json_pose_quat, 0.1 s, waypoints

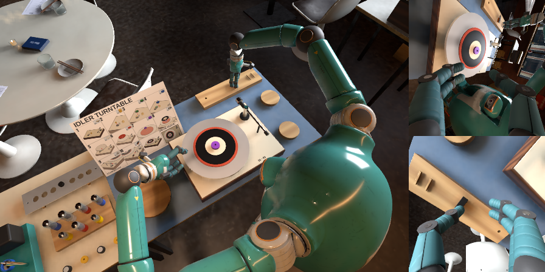R 570 -349 122, -7 -1 -100, -37 93 2, 44, tips 0 -32 145, 12 30 146, -12 30 147. L 430 188 281, -4 -77 -64, -2 -64 77, 44, tips 0 31 145, 12 -30 147, -12 -30 146. Base. Camera 112 384 1063, 35 -35 -87, -76 -65 -4
{"right": {"position": [0.570, -0.349, 0.122], "rotation": [0.035, 0.187, -0.982, -0.004], "gripper": 0.044, "thumb": [0.000, -0.032, 0.145], "index": [0.012, 0.030, 0.146], "middle": [-0.012, 0.030, 0.147]}, "left": {"position": [0.430, 0.188, 0.281], "rotation": [0.423, 0.906, -0.017, -0.013], "gripper": 0.044, "thumb": [0.000, 0.031, 0.145], "index": [0.012, -0.030, 0.147], "middle": [-0.012, -0.030, 0.146]}, "base": [0.000, 0.000, 0.000]}

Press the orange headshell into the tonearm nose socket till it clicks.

{"right": {"position": [0.588, -0.367, 0.102], "rotation": [0.045, -0.003, -0.999, -0.004], "middle": [-0.012, 0.031, 0.147]}, "left": {"position": [0.429, 0.188, 0.281], "thumb": [0.000, 0.031, 0.146], "index": [0.012, -0.030, 0.146]}}
